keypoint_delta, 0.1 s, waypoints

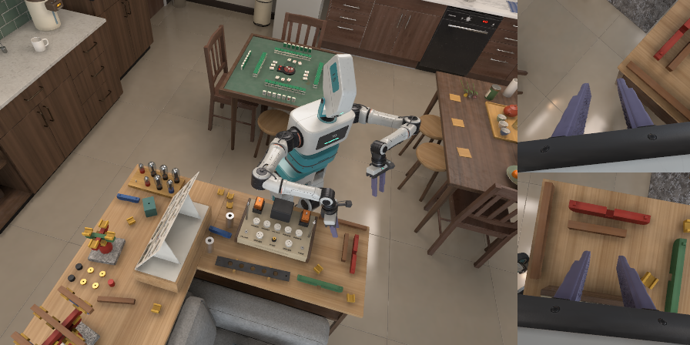R 495 1433 865, 37 93 -9, -24 1 -97, 43. L 740 1392 1084, 24 92 -32, -82 1 -58, 43. Base. Camera 1605, 7 76 64, 100 -9 0

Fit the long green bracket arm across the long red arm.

R459534412481507503480506503 L474555413452498506473499456 B500500500
